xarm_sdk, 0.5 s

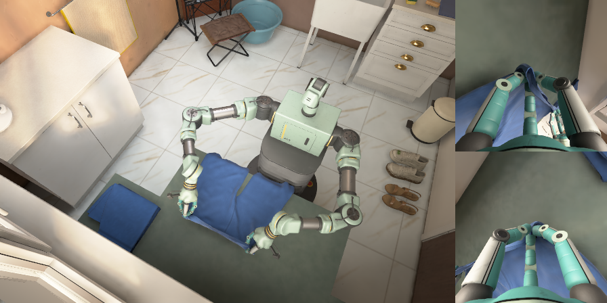R 669 -316 879, 60 10 -80, -71 -38 -59, 2, tips 0 -7 147, 4 7 147, -10 5 147. L 671 17 878, 49 -35 -80, 86 9 50, 0, tips 0 9 148, 6 -6 149, -4 -5 147. Base. Camera 929 46 2183, -44 -23 -87, -47 88 0
right.set_servo_cartesian([669.1, -316.1, 878.8, -143.7, -8.8, -68.3])
right.set_gripper_position(12)
right.move_thumb(0.0, -7.2, 146.8)
right.move_index(3.9, 7.4, 146.5)
right.move_middle(-10.4, 4.9, 147.2)
left.set_servo_cartesian([671.0, 17.4, 878.4, 148.1, 20.2, 83.6])
left.set_gripper_position(2)
left.move_thumb(0.0, 9.3, 147.9)
left.move_index(6.1, -5.9, 148.5)
left.move_middle(-3.8, -5.5, 147.4)
base.move(0.0, 0.0, 0.0)

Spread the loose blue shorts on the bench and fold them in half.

right.set_servo_cartesian([697.9, -315.0, 858.3, -144.5, -8.8, -67.8])
right.set_gripper_position(241)
right.move_thumb(0.0, 22.3, 125.0)
right.move_index(-28.3, -16.1, 113.1)
right.move_middle(26.6, -15.3, 114.4)
left.set_servo_cartesian([698.9, 17.7, 857.4, 147.6, 20.3, 84.0])
left.set_gripper_position(281)
left.move_thumb(0.0, -23.5, 125.1)
left.move_index(-31.5, 18.5, 110.7)
left.move_middle(30.4, 17.7, 111.8)
base.move(0.1, 0.0, 0.0)
